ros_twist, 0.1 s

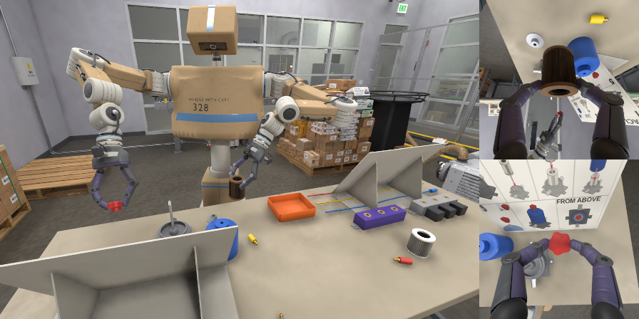R 565 -197 222, 48 21 -85, 24 -97 -10, 29, tips 0 -22 145, 0 23 145. L 361 108 186, 36 -51 -78, 82 58 0, 51, tips 0 34 146, 0 -34 146. Base. Camera 1030 152 540, -93 -5 -37, -5 100 0

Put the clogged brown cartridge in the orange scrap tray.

right_twist: {linear: {x: -0.001, y: 0.004, z: 0.001}, angular: {x: 0.00, y: 0.00, z: 0.00}}
right_gripper: {position: 0.014}
right_thumb: {thumb_x: 0.000, thumb_y: 0.000, thumb_z: 0.000}
right_index: {index_x: 0.000, index_y: 0.000, index_z: 0.000}
left_twist: {linear: {x: -0.092, y: 0.198, z: -0.061}, angular: {x: 0.00, y: 0.02, z: -0.06}}
left_gripper: {position: 0.036}
left_thumb: {thumb_x: 0.000, thumb_y: 0.000, thumb_z: 0.000}
left_index: {index_x: 0.000, index_y: 0.000, index_z: 0.000}
cmd_vel: {linear: {x: 0.000, y: 0.000}, angular: {z: 0.00}}
